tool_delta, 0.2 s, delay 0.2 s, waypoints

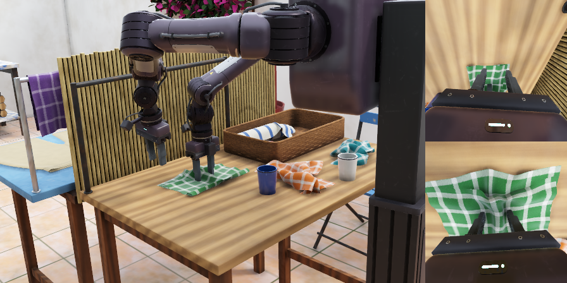R -57 570 1484, 0 100 0, 70 0 71, 49. L -190 467 1373, 4 99 16, -67 -9 74, 42. Camera 583, -2 29 96, 100 5 0

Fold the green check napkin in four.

R500501504499500500495 L499500501500500500500
